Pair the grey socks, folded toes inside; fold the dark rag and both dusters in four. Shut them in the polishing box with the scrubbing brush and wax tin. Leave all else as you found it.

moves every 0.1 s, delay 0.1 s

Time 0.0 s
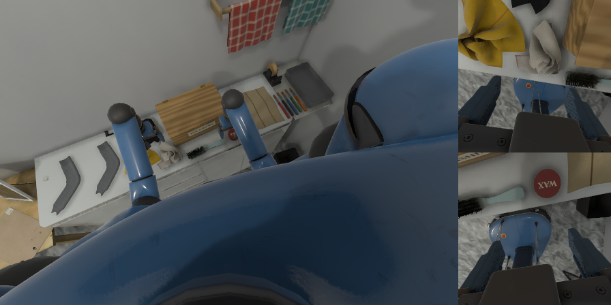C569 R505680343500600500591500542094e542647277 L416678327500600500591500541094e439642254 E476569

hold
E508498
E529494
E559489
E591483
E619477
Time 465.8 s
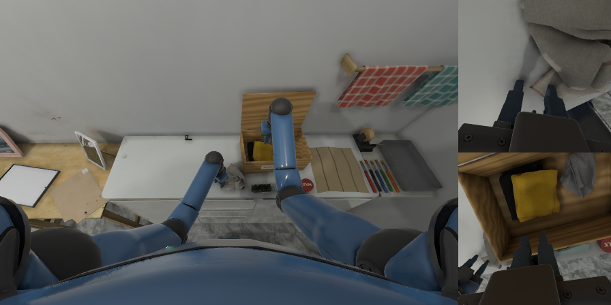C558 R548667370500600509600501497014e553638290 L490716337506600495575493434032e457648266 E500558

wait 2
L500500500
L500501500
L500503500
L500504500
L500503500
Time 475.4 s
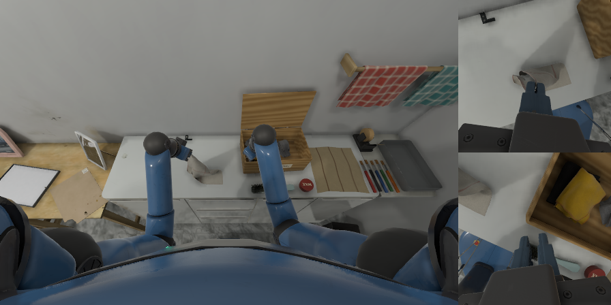C558 R527667349495597524577489563014e550647267 L458661348519590539589501454002e448650257 E500558

L483515499497508500500
L483515500498507500500
L483515499498507500500
L483515499498507499500
L483515499498506499500
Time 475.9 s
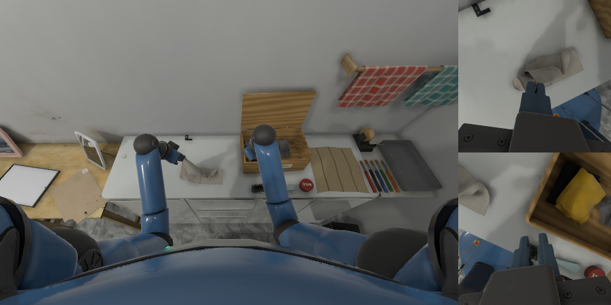C558 R527667349495597524577489563014e550647267 L448670348525592532581498442002e446650258 E500558

L483514499497506500500
L483514499497507500500
L482514499498507499500
L482514499498506499500
L482514499498506499500
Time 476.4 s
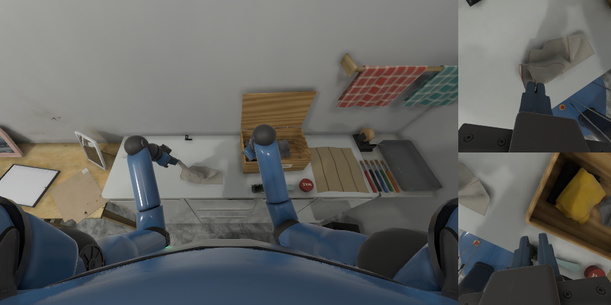C558 R527667349495597524577489563014e550647267 L439678347530592524573494432002e443649261 E500558

L482513499498505499500
L481513499498505499500
L481513499499505499500
L481512499499504499500
L482512498499504499500
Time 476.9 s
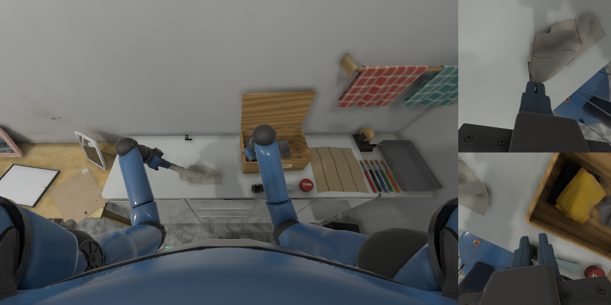C558 R527667349495597524577489563014e550647267 L428685347534592518565490425002e439648265 E500558

L482512498499505499500
L485509499499504500500
L490505499499503500500
L495502499
hold
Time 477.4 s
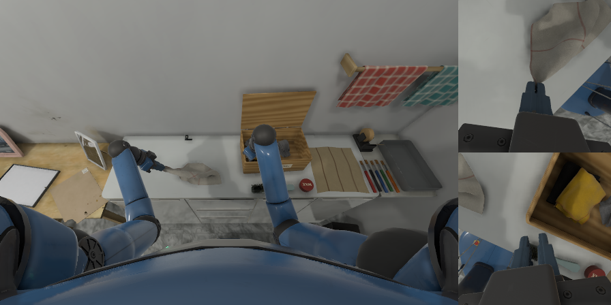C558 R527667349495597524577489563014e550647267 L420691346537592513559487420002e435646268 E500558

hold
hold
hold
L500500504
L500501509499499500500
L501502515
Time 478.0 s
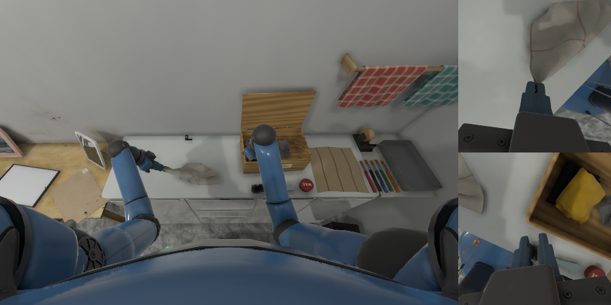C558 R527667349495597524577489563014e550647267 L420691347537592513559487420002e435646269 E500558

L501503519500499501500
L501504521500499502500
L501505520499498501500
L502505520499498501500
L502506520
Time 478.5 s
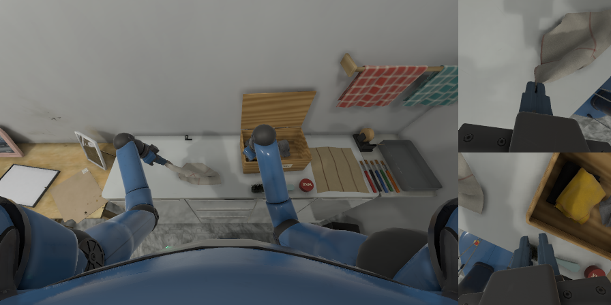C558 R527667349495597524577489563014e550647267 L420693357536593512561487422002e433643277 E500558

L503507519501499501500
L504508518501498501500
L504508518500498502500
L505509518
L506510517501499501500
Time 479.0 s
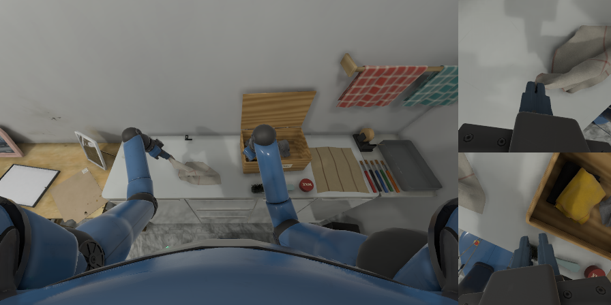C558 R527667349495597524577489563014e550647267 L422698367533593513564488424002e432639286 E500558

L506510517501498501500
L506510516501498502500
L506511516
L506512516500498502500
L507511516500498502500
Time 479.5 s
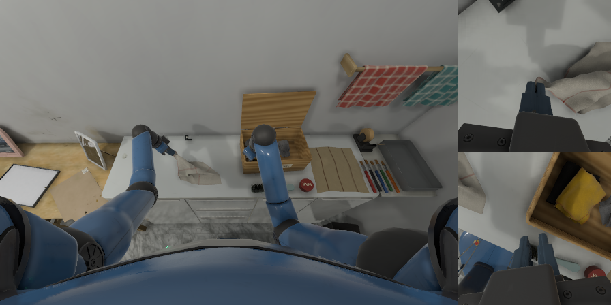C558 R527667349495597524577489563014e550647267 L425704377531594515566490425002e432634294 E500558

L508512515501498502500
L507512513501498502500
L506509510
L504506507500499501500
L502503504
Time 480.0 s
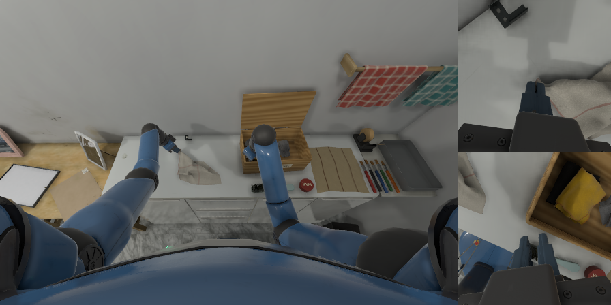C558 R527667349495597524577489563014e550647267 L429710384527595516569493428002e433628302 E500558

hold
hold
hold
hold
hold
L501501502502500500500
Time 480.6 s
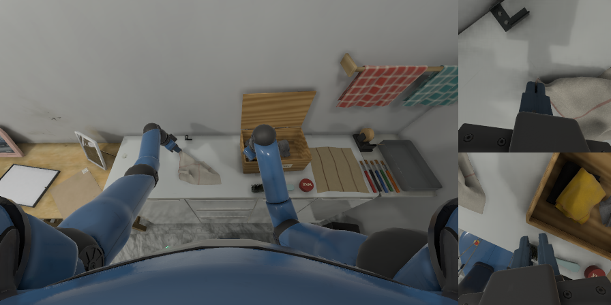C558 R527667349495597524577489563014e550647267 L429711386526595516569493428002e433626304 E500558

L502503506504500500500
L502505509506501500500
L502505510507501500500
L502505509507500500500
L502504507506500500500
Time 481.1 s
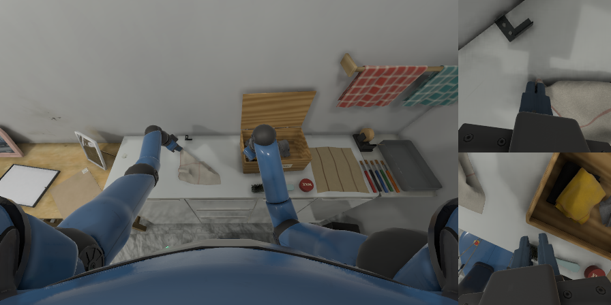C558 R527667349495597524577489563014e550647267 L430713390527593525569500427002e433626304 E500558

hold
hold
hold
L500500500500500501530
hold
L500499500500500500500
